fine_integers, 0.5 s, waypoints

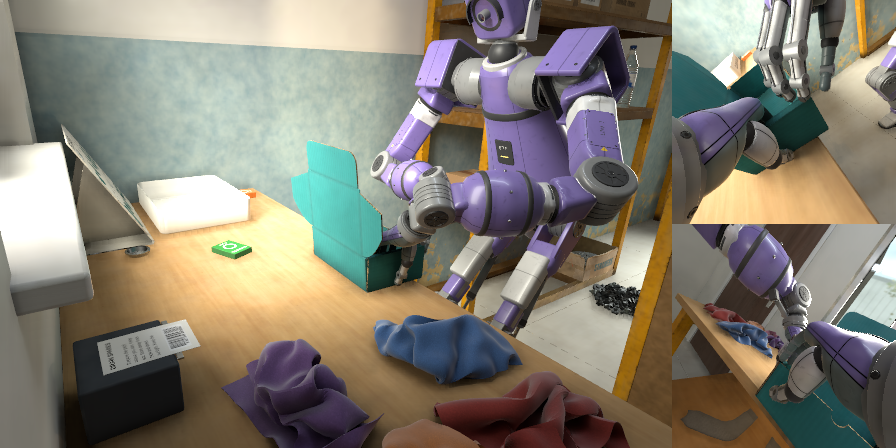R 415 104 812, 51 36 -78, 63 46 62, 45, tips 15 17 125, 21 75 125, 4 79 126, -12 77 122. L 501 120 757, 0 -2 -100, 3 100 -2, 6, tips 16 -37 124, 20 -58 125, 4 -58 125, -12 -58 121. Base. Camera 1041 740 1155, -50 -80 -33, -85 53 2
41460,10352,81218,12330,24146,8384,4453,1538,1744,12451,2099,7541,12483,378,7854,12625,-1247,7715,12173,50068,12010,75734,535,31376,-301,592,1572,-3714,12382,2040,-5800,12517,427,-5811,12456,-1212,-5760,12101,0,0,0

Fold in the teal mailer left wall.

41078,7308,85022,14002,24641,6318,4582,1538,1643,12451,2095,7739,12578,443,7757,12568,-1244,7731,12174,53606,11421,75832,408,31346,-154,0,1872,-6414,11082,2040,-4200,11817,417,-4865,12058,-1212,-5360,11901,2,3,1
